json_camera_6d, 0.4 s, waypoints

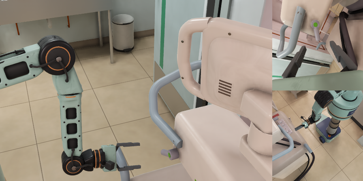R 6 235 1216, 96 -3 27, 4 100 -5, 70. Camera 1842, -1 -82 -57
{"arm": {"position": [0.006, 0.235, 1.216], "rotation": [0.267, -0.055, -0.962, 0.042, 0.998, -0.045], "gripper": 0.070}}

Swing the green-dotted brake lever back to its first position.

{"done": true}
